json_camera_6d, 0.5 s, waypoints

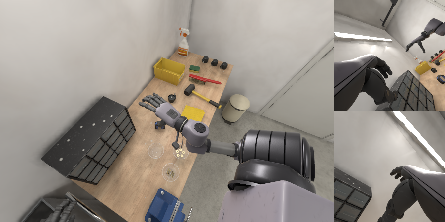R -71 15 626, -64 0 77, -50 -76 -42, 96, tips 15 -25 117, 27 118 117, 5 119 118, -17 118 114, -42 114 95. L -300 318 440, -3 -29 96, -14 95 28, 44, tips 15 -18 124, 23 -76 125, 5 -76 125, -11 -40 66, -27 -38 59. Base. Head -63 57. Camera 1801, 0 -55 -84
{"right": {"position": [-0.071, 0.015, 0.626], "rotation": [-0.582, 0.654, -0.483, -0.499, -0.756, -0.423], "gripper": 0.096, "thumb": [0.015, -0.025, 0.117], "index": [0.027, 0.118, 0.117], "middle": [0.005, 0.119, 0.118], "ring": [-0.017, 0.118, 0.114], "little": [-0.042, 0.114, 0.095]}, "left": {"position": [-0.300, 0.318, 0.440], "rotation": [0.990, 0.122, 0.070, -0.137, 0.950, 0.282], "gripper": 0.044, "thumb": [0.015, -0.018, 0.124], "index": [0.023, -0.076, 0.125], "middle": [0.005, -0.076, 0.125], "ring": [-0.011, -0.040, 0.066], "little": [-0.027, -0.038, 0.059]}, "base": [0.000, 0.000, 0.000], "head": [-1.106, 0.990]}

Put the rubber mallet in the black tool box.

{"right": {"position": [-0.071, 0.016, 0.626], "rotation": [-0.583, 0.654, -0.483, -0.499, -0.757, -0.422], "gripper": 0.096, "thumb": [0.015, -0.024, 0.117], "index": [0.027, 0.117, 0.117], "middle": [0.005, 0.118, 0.118], "ring": [-0.017, 0.118, 0.114], "little": [-0.043, 0.114, 0.094]}, "left": {"position": [-0.300, 0.319, 0.439], "rotation": [0.990, 0.121, 0.072, -0.137, 0.950, 0.279], "gripper": 0.044, "thumb": [0.015, -0.018, 0.124], "index": [0.023, -0.077, 0.125], "middle": [0.005, -0.076, 0.125], "ring": [-0.012, -0.041, 0.065], "little": [-0.027, -0.038, 0.059]}, "base": [0.019, -0.137, 0.000], "head": [-1.106, 0.990]}
